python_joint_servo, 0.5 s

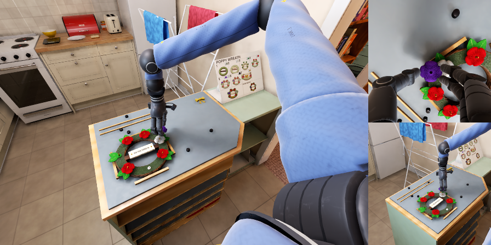R joints 111 39 -123 112 -67 8 20, 716 -230 90, 0 -1 -100, -76 64 -1, 45, tips 0 -34 176, 15 34 178, -15 35 178. Torso joints 660. Base. Camera 130 -46 681, 65 -35 -68, -48 -88 0
arm.servo_j([1.946, 0.676, -2.144, 1.947, -1.169, 0.138, 0.347])
arm.gripper.move(0.045)
arm.move_thumb(0.000, -0.034, 0.176)
arm.move_index(0.015, 0.034, 0.178)
arm.move_middle(-0.015, 0.035, 0.178)
torso.move(0.660)
base.move(0.000, 0.000, 0.000)

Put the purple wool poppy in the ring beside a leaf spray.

arm.servo_j([1.920, 0.451, -2.086, 1.914, -1.134, 0.171, 0.172])
arm.gripper.move(0.031)
arm.move_thumb(0.000, -0.024, 0.174)
arm.move_index(0.015, 0.026, 0.176)
arm.move_middle(-0.015, 0.026, 0.176)
torso.move(0.661)
